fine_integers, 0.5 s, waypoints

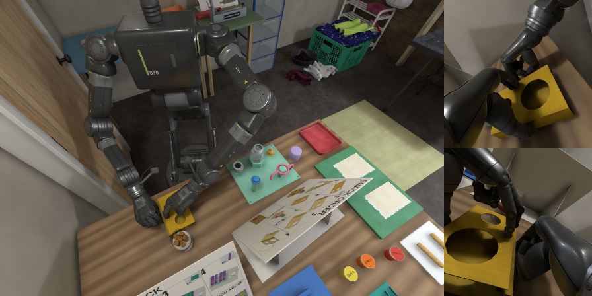R 567 -54 14, 32 35 -88, 85 29 43, 0, tips 21 44 80, 17 49 125, 6 43 75, -10 40 67, -22 38 60. L 527 16 39, 15 -24 -96, -51 81 -28, 83, tips 15 4 123, 21 -95 126, 4 -95 126, -10 -38 59, -21 -38 54. Base. Camera 811 209 830, -58 0 -81, 6 100 -4
56654,-5385,1439,16679,24671,7495,0,2143,4412,8018,1706,4874,12464,570,4312,7455,-1026,4012,6651,-2230,3847,5983,52667,1581,3895,-8477,29152,-4189,8338,1511,365,12307,2071,-9473,12556,418,-9475,12558,-957,-3798,5864,-2071,-3836,5398,0,0,0

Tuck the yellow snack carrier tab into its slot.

56635,-5425,1453,16680,24671,7501,0,2115,4384,8045,1708,4738,12471,569,4360,7522,-1032,4034,6660,-2226,3848,5975,52806,1284,3298,-8622,29704,-2287,8247,1607,250,12307,2066,-9477,12553,345,-9458,12564,-980,-3759,5805,-1934,-3820,5368,0,1,2
